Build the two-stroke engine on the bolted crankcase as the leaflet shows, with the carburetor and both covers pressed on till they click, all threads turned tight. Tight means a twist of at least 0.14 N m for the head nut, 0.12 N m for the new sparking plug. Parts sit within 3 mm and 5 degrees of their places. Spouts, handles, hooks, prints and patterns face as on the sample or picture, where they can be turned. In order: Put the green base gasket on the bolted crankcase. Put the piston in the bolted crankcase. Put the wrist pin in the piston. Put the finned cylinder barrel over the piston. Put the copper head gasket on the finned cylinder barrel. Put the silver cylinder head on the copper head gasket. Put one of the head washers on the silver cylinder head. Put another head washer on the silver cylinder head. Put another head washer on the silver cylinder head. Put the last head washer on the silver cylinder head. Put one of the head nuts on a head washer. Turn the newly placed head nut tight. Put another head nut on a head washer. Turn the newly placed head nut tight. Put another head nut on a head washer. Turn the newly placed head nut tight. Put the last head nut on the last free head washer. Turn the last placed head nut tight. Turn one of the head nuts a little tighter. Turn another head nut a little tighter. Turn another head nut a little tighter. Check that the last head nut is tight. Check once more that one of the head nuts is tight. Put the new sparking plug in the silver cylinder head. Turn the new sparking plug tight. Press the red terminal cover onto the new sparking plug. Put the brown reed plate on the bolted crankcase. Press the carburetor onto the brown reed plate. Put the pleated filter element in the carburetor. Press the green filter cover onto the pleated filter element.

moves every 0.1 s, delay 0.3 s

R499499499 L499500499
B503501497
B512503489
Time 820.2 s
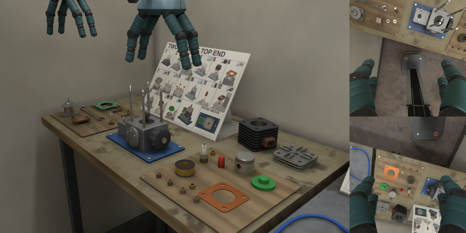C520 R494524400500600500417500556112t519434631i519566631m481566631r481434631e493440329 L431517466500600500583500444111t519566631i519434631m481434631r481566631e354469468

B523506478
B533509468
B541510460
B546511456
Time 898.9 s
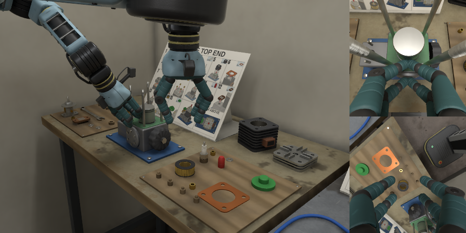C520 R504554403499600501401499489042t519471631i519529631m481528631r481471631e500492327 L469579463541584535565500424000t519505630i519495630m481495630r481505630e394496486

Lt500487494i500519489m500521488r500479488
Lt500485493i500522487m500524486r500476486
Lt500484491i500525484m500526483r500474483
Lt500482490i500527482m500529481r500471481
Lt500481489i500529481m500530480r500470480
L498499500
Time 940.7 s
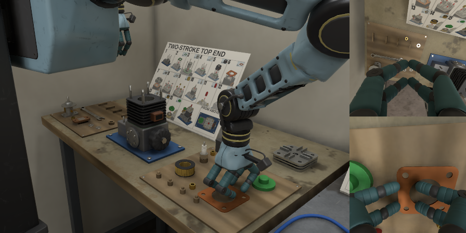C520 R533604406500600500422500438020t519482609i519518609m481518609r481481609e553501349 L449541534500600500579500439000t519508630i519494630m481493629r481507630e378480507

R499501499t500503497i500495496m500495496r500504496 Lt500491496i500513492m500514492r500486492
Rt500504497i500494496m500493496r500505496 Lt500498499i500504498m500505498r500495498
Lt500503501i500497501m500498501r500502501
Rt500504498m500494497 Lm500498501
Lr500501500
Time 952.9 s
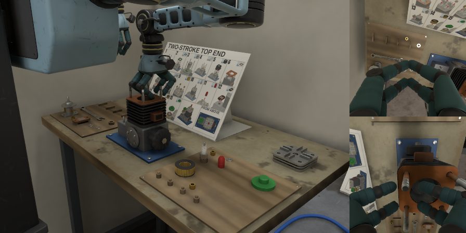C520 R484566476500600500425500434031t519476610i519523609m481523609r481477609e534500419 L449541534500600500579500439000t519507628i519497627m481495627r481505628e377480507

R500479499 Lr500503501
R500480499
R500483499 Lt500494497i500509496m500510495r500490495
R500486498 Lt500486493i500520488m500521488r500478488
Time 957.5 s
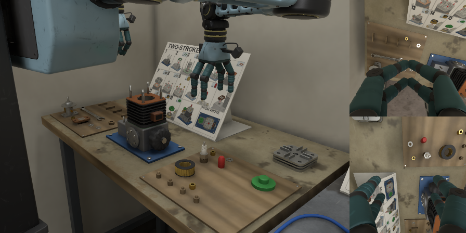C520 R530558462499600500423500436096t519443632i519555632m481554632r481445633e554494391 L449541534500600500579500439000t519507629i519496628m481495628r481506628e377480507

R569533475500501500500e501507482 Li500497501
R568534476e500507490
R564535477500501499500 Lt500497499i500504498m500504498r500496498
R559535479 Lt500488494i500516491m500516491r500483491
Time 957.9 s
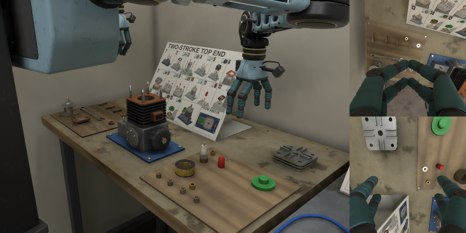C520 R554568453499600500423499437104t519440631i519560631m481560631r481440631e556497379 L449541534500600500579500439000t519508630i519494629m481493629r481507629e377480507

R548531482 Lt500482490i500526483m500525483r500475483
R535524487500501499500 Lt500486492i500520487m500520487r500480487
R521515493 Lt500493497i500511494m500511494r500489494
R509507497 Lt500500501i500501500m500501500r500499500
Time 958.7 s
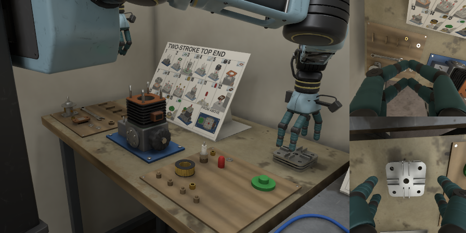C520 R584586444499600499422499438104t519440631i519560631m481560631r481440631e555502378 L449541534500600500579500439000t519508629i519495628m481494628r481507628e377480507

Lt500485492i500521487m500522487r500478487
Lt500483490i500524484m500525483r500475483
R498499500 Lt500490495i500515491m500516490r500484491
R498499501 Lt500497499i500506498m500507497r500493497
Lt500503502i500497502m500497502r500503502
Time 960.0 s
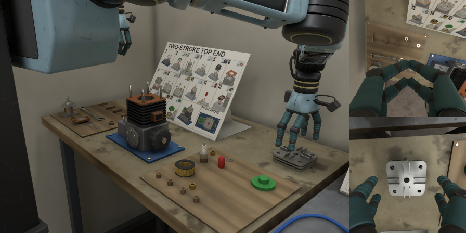C520 R583586444499600500422499438104t519440631i519560631m481560631r481440631e555502379 L449541534500600500579500439000t519507629i519496628m481495628r481506628e377480507

Lt500503501i500496501m500497501r500503501
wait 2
R499502500 Lt500496499i500505498m500506498r500495498
R499506500 Lt500488495i500517492m500518491r500483491
R499513501 Lt500482490i500526484m500526483r500474483
R499519501501500499500 Lt500486493i500520488m500521487r500479487
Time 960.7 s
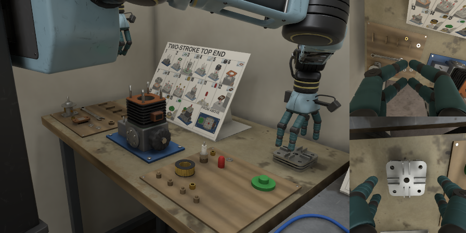C520 R583586444499600500422499438104t519440631i519560631m481560631r481440631e555502379 L449541534500600500579500439001t519509630i519493629m481492629r481508629e377480507

R499524500 Lt500493497i500511495m500512494r500488494
R499525499 Lt499500500i500501499m500502499r500498499
R499521499 Lt500503501i500497501m500497501r500502501
R499516499 Li500497501r500502501
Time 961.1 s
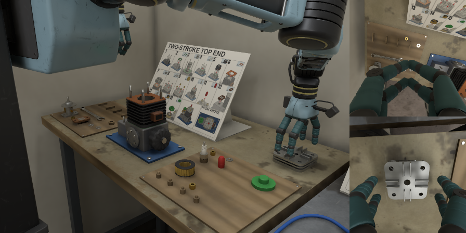C520 R583591445500600500422500438104t519440631i519560631m481560631r481440631e554504380 L449541534500600500579500439000t519506629i519496628m481495628r481506628e377480507

R499510499
R499506499 Lt500493497i500510495m500510494r500490495
Lt500485492i500521488m500522487r500479487
Lt500483490i500524484m500525483r500475483
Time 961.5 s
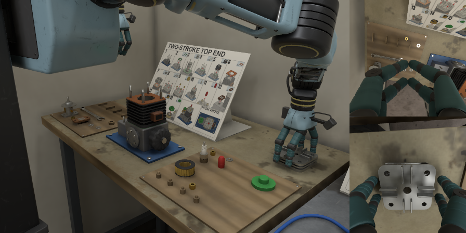C520 R583598445500600500422500438104t519440631i519560631m481560631r481440631e553508383 L449541534500600500579500439000t519509630i519493629m481493629r481508629e377480507

Lt500490495i500515491m500516491r500484491
Lt500497499i500506497m500506497r500494497
Lt500503502i500496502m500497502r500503502
Lt500503501
Li500497501m500498501r500502501
Lt500496498i500505497m500505497r500495497
Lt500488494i500517490m500517490r500483490
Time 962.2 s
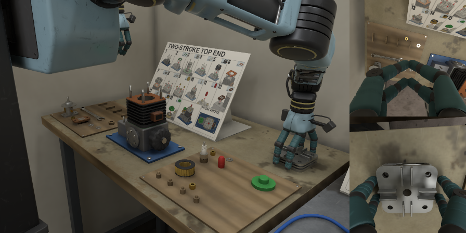C520 R583599445500600500422500438104t519440631i519560631m481560631r481440631e552509383 L449541534500600500579500439000t519508629i519495628m481494628r481507628e377480507

Lt500482490i500525484m500525483r500475483
Lt500487494i500519489m500519488r500481488
Lt500494498i500510495m500510495r500490495
Rt500502500i500497500m500497500r500503500 Lt500501501i500500501m500500501r500500501
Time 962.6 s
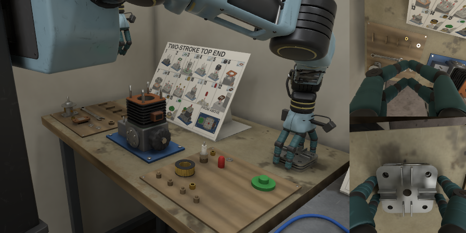C520 R583599445500600500422500438104t519440631i519560631m481560631r481440631e552509383 L449541534500600500579500439000t519506628i519496627m481495627r481506627e377480507

Rt500505500i500494500m500495500r500505500 Lt500503502i500497502m500496502r500504502
Rm500495500r500505500 Lt500502501i500497501m500497501
Rt500504500i500495500m500495500r500505500 Li500499500m500499500r500501500
Rt500504500i500495500m500495500r500505500 Lt500491495i500512493m500513493r500487493
Rt500504500i500495500m500495500r500505500 Lt500483491i500523486m500524485r500476485
Rt500499500i500495500m500495500r500500501 Lt500484491i500523485m500524485r500476485
Rt500505501i500492501m500492501r500509501 Lt500491496i500513493m500514493r500486493
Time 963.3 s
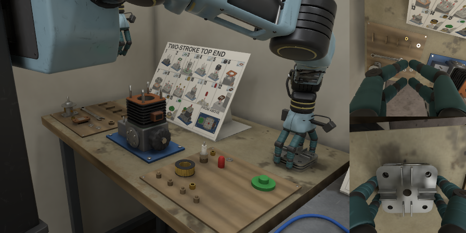C520 R583599445500600500422500438093t519445631i519554631m481554631r481446631e552509383 L449541534500600500579500439000t519509630i519493629m481492629r481509629e377480507

Rt500512501i500482501m500482501r500520501 Lt500498499i500504498m500504498r500496498
Rt500520501i500472500m500473500r500531500 Lt500503502i500496502m500497502r500503502
Rm500472500 Lt500503501m500497501
Ri500472499 Lr500502501
Rr500528499 Lt500495498i500507497m500507497r500493497
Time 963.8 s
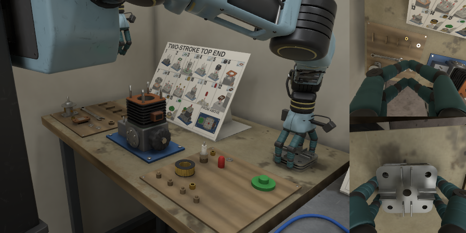C520 R583599445500600500422500438088t519447631i519551631m481551631r481447631e552509383 L449541534500600500579500439000t519507629i519496628m481495628r481506628e377480507

Rm500472499 Lt500487493i500518489m500519489r500481489
Lt500482490i500525483m500526483r500474483
Lt500488494i500518489m500519489r500481489
Lt500495498i500508496m500510495r500490495
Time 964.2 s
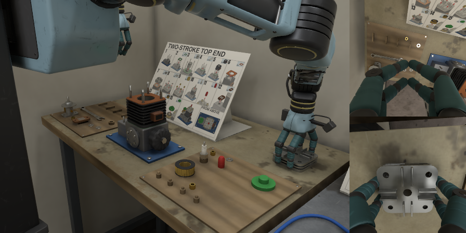C520 R583599445500600500422500438086t519448631i519551631m481551631r481449631e552509383 L449541534500600500579500439000t519508629i519495628m481494628r481507628e377480507

Lt500502501i500499501m500500501r500500501
Lt500504501i500496501m500497501r500503501
Lt500503501i500497501
Lt500499499i500501499m500502498r500497498
R499497499 Lt500490495i500514492m500515491r500484491
R499493499 Lt500482491i500525485m500525484r500474484
R496485500 Lt500486493i500520488m500522487r500478487
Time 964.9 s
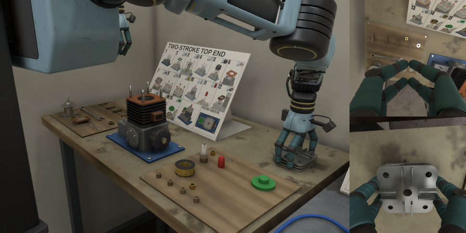C520 R583599445500600500422500438086t519448631i519551631m481551631r481449631e552509383 L449541534500600500579500439001t519510630i519493628m481493629r481508629e377480507

R492475502 Lt500493497i500511495m500513494r500488494
R481464505 Lt500500501i500501499m500503499r500497499
R469455508500499500500 Lt500503502i500496502m500498502r500503502
R459452511 Lt500503501m500498501r500503501
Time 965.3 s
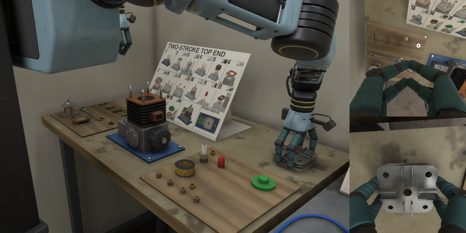C520 R583598445500600500422500438086t519448631i519551631m481551631r481449631e553508382 L449541534500600500579500439000t519507628i519496627m481495627r481505628e377480507

R453453513
R449456514 Lt500494497i500509496m500509495r500491495
R447458515e502486506 Lt500485492i500520488m500520487r500479487
R445460516e501487512 Lt500483491i500524484m500524484r500475484
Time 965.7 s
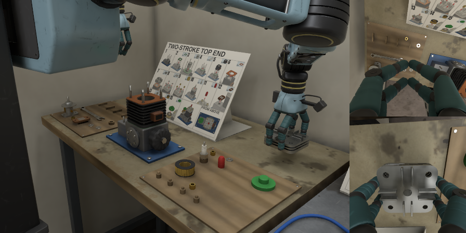C520 R575584447501600501422501437086t519449631i519551631m481551631r481449631e555502377 L449541534500600500579500439000t519509630i519493629m481493629r481508629e377480507

R444462516500499501500e500488515 Lt500489495i500516491m500516490r500483490
R443464516e499490518 Lt500496499i500506497m500507497r500493497
R442465516e497491524 Lt500503502i500496502m500497502r500503502
R441467517e496490526 Lt500503502m500497502
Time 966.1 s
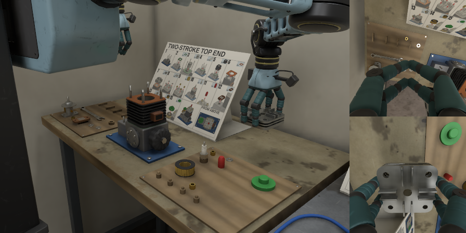C520 R557570452501600501422501437086t519449631i519551631m481551631r481449631e556497377 L449541534500600500579500439000t519507628i519496627m481495627r481506628e377480507

R441469517500499501500 Lr500502501
R441470517 Lt500498499i500503499m500503498r500497498
R440472517 Lt500489494i500515492m500515491r500485491
R439474517 Lt500482490i500525484m500525484r500475484
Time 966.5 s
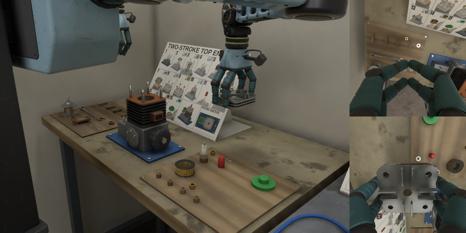C520 R538559458501600501423501437086t519449631i519551631m481551631r481449631e556493384 L449541534500600500579500439000t519509630i519493629m481493629r481508629e377480507

R438476517500499501500 Lt500485492i500521486m500522486r500478486
R438479517 Lt500493497i500512494m500512494r500488494
R438482517 Lt500499500i500502499m500502499r500497499
R437487517 Lt500503502i500496502m500497502r500503502
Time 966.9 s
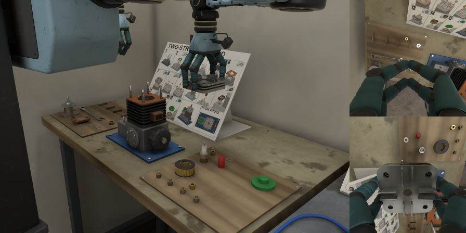C520 R518550464500600501423501436086t519449631i519551631m481551631r481449631e552491395 L449541534500600500579500439000t519507628i519496628m481495627r481506627e377480507

R437493517 Lt500503501
R441500516500499500500 Li500498501
R447507514 Lt500494497i500509495m500510495r500490495
R459510511 Lt500485492i500521487m500521487r500479487
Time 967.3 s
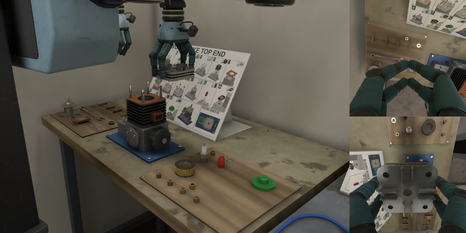C520 R496544470500600500423500436086t519449631i519551631m481551631r481449631e544489410 L449541534500600500579500439000t519508629i519494628m481493628r481507628e377480507

R472510507 Lt500482490i500525484m500525483r500475483
R485506503 Lt500489495i500516491m500517490r500483490
R494503500 Lt500496499i500506497m500508497r500492497
Lt500503501i500496501m500498501r500502501
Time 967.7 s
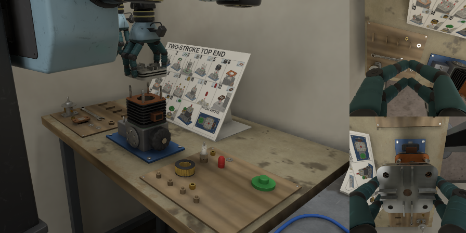C520 R477545476501600500424500435086t519449631i519551631m481551631r481449631e532490422 L449541534500600500579500439000t519507629i519496627m481495628r481506628e377480507

Lt500503501i500496501m500497501r500503501
Li500497501
R500498498 Lt500494497i500509496m500509495r500491495
Lt500486493i500520489m500521488r500479488
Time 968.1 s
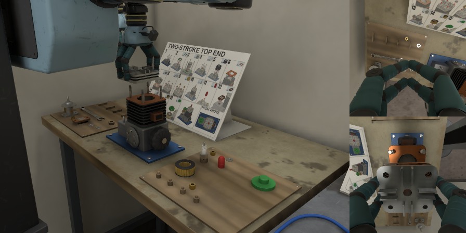C520 R473548477500600500424500435086t519449631i519551631m481551631r481449631e529491424 L449541534500600500579500439000t519508629i519495628m481494628r481506628e377480507

Lt500483491i500524485m500525484r500475484
Lt500490495i500515491m500516491r500484491
Lt500497499i500505497m500506497r500494497
Lt500503502i500496502m500497502r500503502
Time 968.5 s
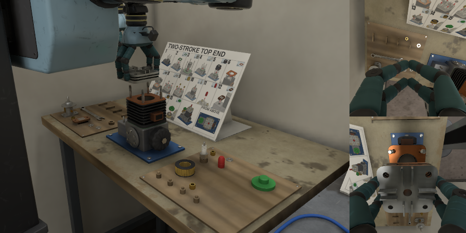C520 R473548477500600500424500435086t519449631i519551631m481551631r481449631e529491424 L449541534500600500579500439000t519507628i519496627m481495628r481506628e377480507

hold
Lt500502501m500498501r500502501
R501498497 Lt500495498i500508497m500507496r500493496
R502498496 Lt500487493i500519489m500519488r500481488
R505499493 Lt500483490i500525483m500525483r500475483
R507499491 Lt500488494i500517490m500517490r500483490
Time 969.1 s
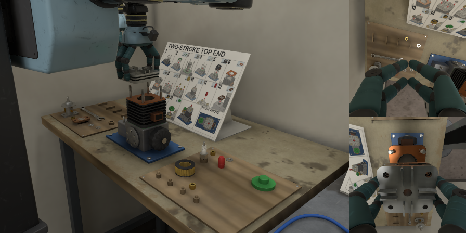C520 R474548477500600500424500435086t519449631i519551631m481551631r481449631e529491424 L449541534500600500579500439000t519509630i519493629m481492629r481508629e377480507

R508500488 Lt500496498i500507496m500508496r500492496
R510500487 Lt500502501i500497501m500498501r500502501
R509501487 Lt500503502i500496502m500496502r500504502
R508502489 Lt500503501i500497501
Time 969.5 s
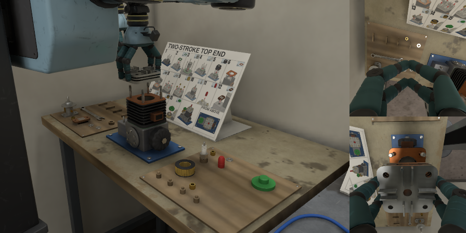C520 R475548476500600500424500435086t519449631i519551631m481551631r481449631e531491423 L449541534500600500579500439000t519506628i519496627m481495627r481505627e377480507

R505502492 Lt500500499i500501500m500501500r500499500
R503503495 Lt500490495i500513492m500514492r500486492
Lt500483491i500524485m500525484r500475484
Lr500477486
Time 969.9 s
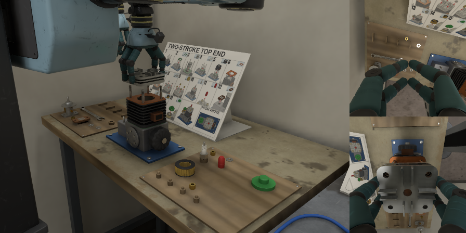C520 R478549472500600500424500435086t519449631i519551631m481551631r481449631e534491420 L449541534500600500579500439000t519510630i519493629m481492629r481509629e377480507

Lt500493496i500512493m500513493r500487493
Lt500499500i500502499m500503499r500497499
Lt500504502i500496502m500497502r500503502
hold
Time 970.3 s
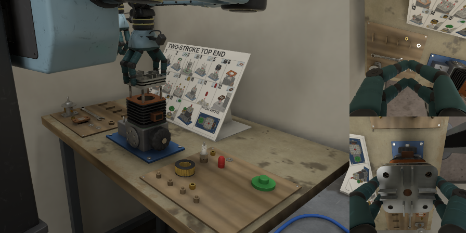C520 R479550471500600500424500435086t519449631i519551631m481551631r481449631e535492419 L449541534500600500579500439000t519507628i519496627m481495627r481506627e377480507

Lr500502501
Lt500494498i500508497m500509496r500492496
R500498497 Lt500486493i500519489m500520488r500480488
R501498497 Lt500482490i500525484m500525483r500474483
Lt500488494i500517490m500518489r500482490
Lt500495498i500508496m500509496r500491496
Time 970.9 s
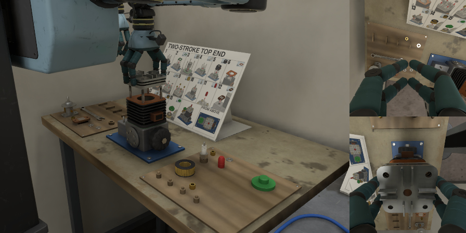C520 R479550471500600500424500435086t519449631i519551631m481551631r481449631e535492419 L449541534500600500579500439000t519509630i519494629m481493629r481507629e377480507

Lt500502501i500498501m500499501r500501501
Lt500503501i500496501m500497501r500503501
Li500497501
R500499498 Lt500499500i500502499m500503499r500497499
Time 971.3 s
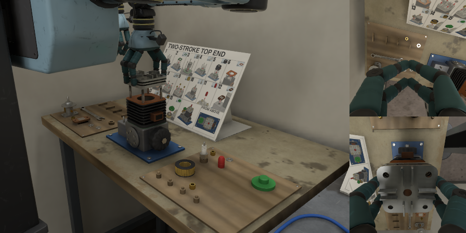C520 R479550471500600500424500435086t519449631i519551631m481551631r481449631e535492419 L449541534500600500579500439000t519507629i519496628m481495628r481506628e377480507

R500500498 Lt500490495i500515492m500515492r500484492
R500501498 Lt500482491i500525485m500526484r500474484
R500501498 Lt500486492i500521487m500522486r500478486
R500502499 Lt500493497i500511494m500513493r500488493
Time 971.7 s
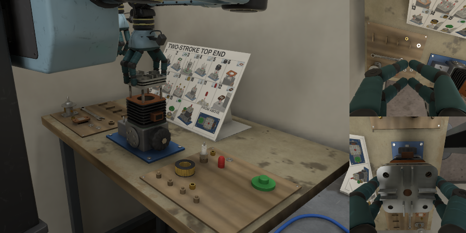C520 R479550471500600500424500435086t519449631i519551631m481551631r481449631e535492419 L449541534500600500579500439000t519509629i519494628m481493629r481507629e377480507

R500502499 Lt500499500i500501500m500503499r500497499
R500502498 Lt500503501i500496502m500497501r500503501
R500503498501501500500 Lt500503501
R500504498
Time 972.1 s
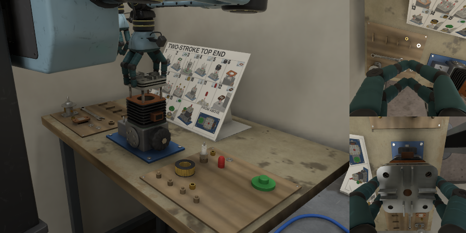C520 R479551471500600500424500435086t519449631i519551631m481551631r481449631e535492419 L449541534500600500579500439000t519507629i519496627m481495628r481506628e377480507

R500505498 Lt500494497i500509495m500510495r500490495
R500505498 Lt500485493i500520488m500522488r500479488
R500506498 Lt500482490i500524484m500525483r500475483
R500506498 Lt500489495i500516491m500517490r500483490
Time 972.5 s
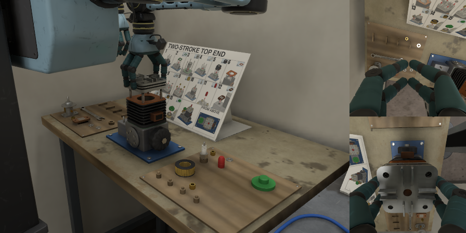C520 R479553471500600501423501436086t519449631i519551631m481551631r481449631e535493419 L449541534500600500579500439001t519510630i519493629m481492629r481508629e377480507

R500505498 Lt500496499i500506497m500508496r500492496
R500505498 Lt500503501i500497501m500498501r500502501
R500505498 Lt500503501i500496501m500497501r500502501
R500506498 Li500497501r500502501
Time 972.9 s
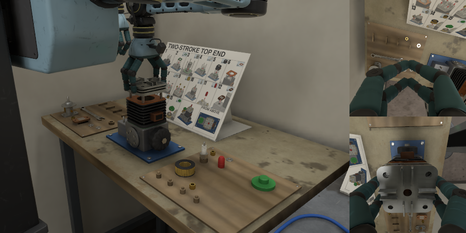C520 R479555471500600501423501436086t519448631i519551631m481551631r481449631e535494419 L449541534500600500579500439000t519507628i519496627m481495628r481506628e377480507

R500506498 Lt500498499i500503499m500503498r500497498
R500506498 Lt500489496i500515493m500516492r500485492
R500505498 Lt500482491i500525485m500525484r500475484
R500505498 Lt500486492i500521487m500521486r500479487
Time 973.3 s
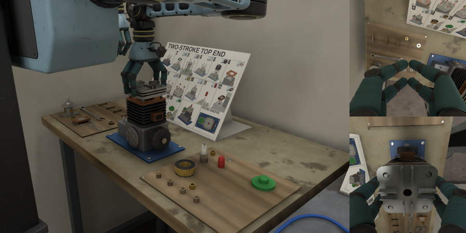C520 R479558471500600501423501436086t519448631i519551631m481551631r481449631e535495419 L449541534500600500579500439001t519509629i519493628m481492629r481508629e377480507

R500505498 Lt500493496i500512493m500512493r500488493
R500506498 Lt500499500i500502499m500502499r500498499
R500505498 Lt500503502i500496502m500497502r500503502
R501505498 Lt500503501m500497501r500503501
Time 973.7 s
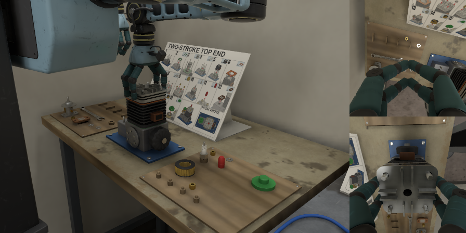C520 R479560471500600501423501436086t519448631i519551631m481551631r481449631e535497419 L449541534500600500579500439000t519506628i519496627m481495628r481506628e377480507

R500498498 Li500498501
Lt500499500m500501500r500499500
Li500501500m500502500r500498500
Lt500498500i500502500m500503500r500497500
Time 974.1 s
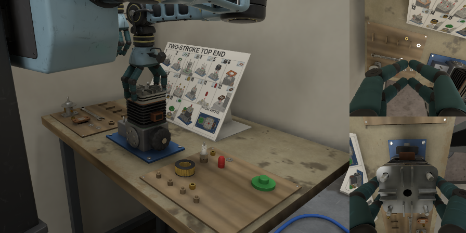C520 R479561471500600501423501436086t519448631i519551631m481551631r481449631e535497419 L449541534500600500579500439000t519509630i519493629m481492629r481508629e377480507

Lm500503500r500497500
Lt500498500i500502500
R500500498t500512501i500479501m500480501r500519501 Lt500492496i500512494m500513494r500487494
Rt500503501i500494501m500494501r500505501 Lt500484492i500523487m500523486r500477486
Rt500499500i500501500m500501500r500499500 Li500522487r500477486
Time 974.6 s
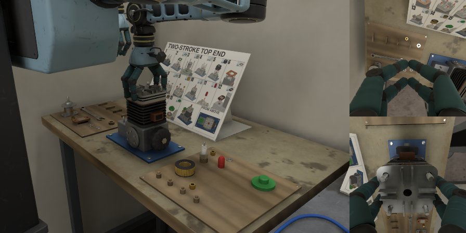C520 R479561471500600501423500436086t519448631i519551631m481551631r481449631e535497419 L449541534500600500579500439000t519508630i519494629m481494630r481507630e377480507

Rt500497500i500503500m500503500r500497500 Lt500492497i500512494m500513493r500487493
Rt500495500i500506500m500506500r500495500 Lt500499500i500502499m500503499r500497499
Rt500494500i500508500m500507500r500494500 Lt500502500i500498500m500499500r500501500
Rt500496500i500505500m500505500r500496500
Rt500499500m500502500 Lt500501500
Lt500496498i500506497m500507496r500493496
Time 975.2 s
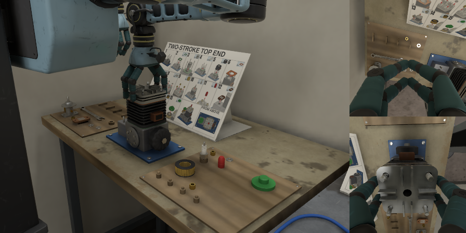C520 R479561471500600501423501436096t519443631i519556631m481556631r481444631e535497419 L449541534500600500579500439000t519507630i519495629m481494630r481506629e377480507

Lt500488494i500518490m500518489r500482489
Lt500482490i500525483m500525482r500475482
Lt500490495i500516491m500516491r500484491
Lt500497499i500506497m500506497r500494497
Lt500503501i500497501m500498501r500502501
Lm500498501r500502501
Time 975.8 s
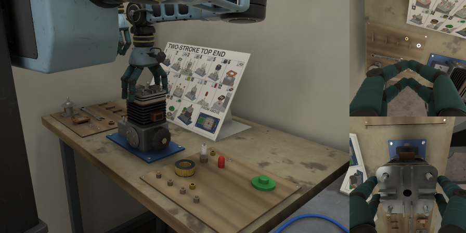C520 R479561471500600501423501436102t519441631i519559631m481559631r481441631e535497419 L449541534500600500579500439000t519507629i519495628m481494628r481506628e377480507

hold
R501498499 Lt500495498i500507496m500508496r500492496
R501495499 Lt500487493i500519489m500518488r500482488
R501490499 Lt500483490i500524484m500524483r500476483
R500485498 Lt500489494i500517490m500517489r500483489
R500480498 Lt500496498i500507496m500507496r500493496
R500477498 Lt500503501i500498501m500497501r500503501
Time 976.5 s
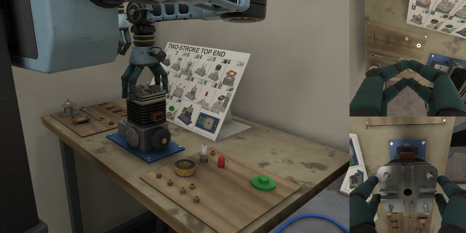C520 R479560471500600501423501436102t519441631i519559631m481559631r481441631e535497419 L449541534500600500579500439000t519507628i519496627m481495628r481506627e377480507

R500478498 Lt500503502i500496502m500496502r500504502
R500480499
R500485499 Lt500499500i500501500m500502500r500498500
Lt500490495i500513493m500515492r500485493
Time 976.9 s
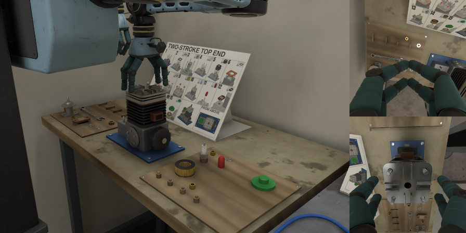C520 R479553471500600501423501436102t519441631i519559631m481559631r481441631e535494419 L449541534500600500579500439000t519509629i519495628m481493628r481507628e377480507

R500496498 Lt500483491i500524485m500526484r500475485
Lm500523485
Lt500492497i500512494m500514493r500487493
Lt500499500i500502499m500504499r500496499
